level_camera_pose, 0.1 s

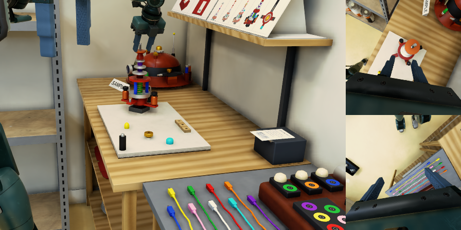R -159 97 614, 0 100 0, 20 0 98, 110. L -102 237 1454, -24 89 38, 85 0 53, 44. Base. Camera 1273, 1 32 95, 100 -4 0
R460524404500600500520500598110 L474559613476589538585500553044 B500500500

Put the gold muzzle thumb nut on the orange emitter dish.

L475564609472591531575500566044
